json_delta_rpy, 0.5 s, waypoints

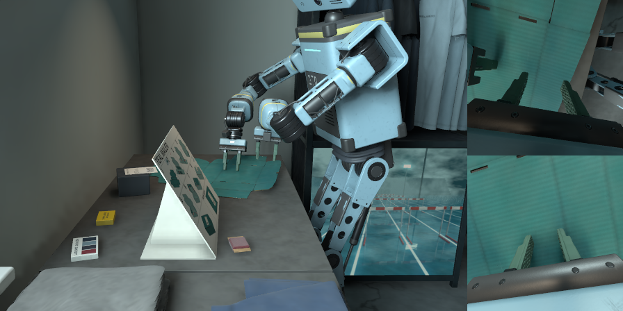R 408 -130 17, 14 33 -93, 93 -37 0, 43. L 269 -89 70, 6 -2 -100, -93 36 -6, 59. Base. Camera 703 1601 540, -17 -95 -26, -99 17 1

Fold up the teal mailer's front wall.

{"right": {"position": {"x": -2.4, "y": 0.3, "z": -12.9}, "rotation": {"roll": -0.4, "pitch": 0.3, "yaw": -0.3}, "grip": 0.40}, "left": {"position": {"x": -11.6, "y": 30.6, "z": 0.6}, "rotation": {"roll": -10.3, "pitch": -3.9, "yaw": 1.1}}, "base": {"forward": 0.1, "left": 0.0, "turn_left": 0.0}}
